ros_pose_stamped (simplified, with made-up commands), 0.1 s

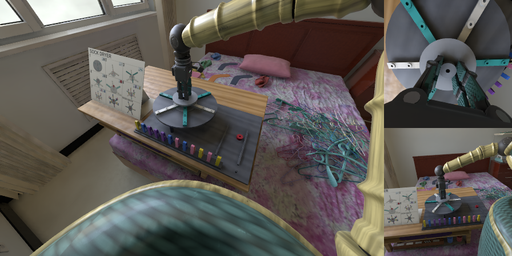R 610 266 150, 0 -1 -100, -100 -9 0, 32. Camera 122 29 523, 60 25 -76, 38 -93 0
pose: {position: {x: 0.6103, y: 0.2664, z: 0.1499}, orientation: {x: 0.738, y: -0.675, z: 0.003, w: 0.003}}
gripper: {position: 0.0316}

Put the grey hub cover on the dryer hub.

pose: {position: {x: 0.6101, y: 0.2669, z: 0.1447}, orientation: {x: 0.738, y: -0.675, z: 0.004, w: 0.003}}
gripper: {position: 0.0000}
